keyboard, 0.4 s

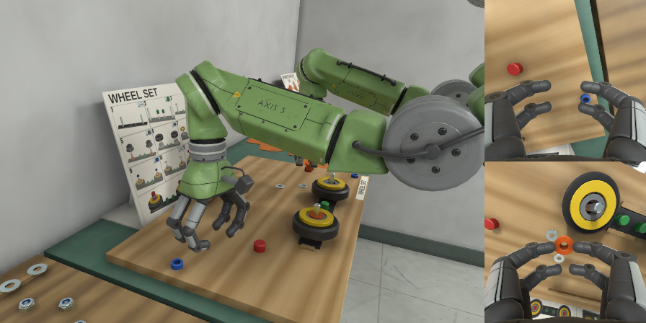R 180 292 834, 0 100 1, -6 1 -100, 23, tips 19 -20 131, 18 18 131, -18 13 129, -18 -13 129. L -41 317 493, 5 100 -4, -69 1 -72, 40, tips 18 28 131, 18 -28 131, -18 -28 131, -18 28 131. Base. Camera 387, 1 33 94, 100 -4 0

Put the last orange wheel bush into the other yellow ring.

R> d26 r26 s40 x15 index 0 1 1 middle 0 2 1 L> a38 f27 s16 x1
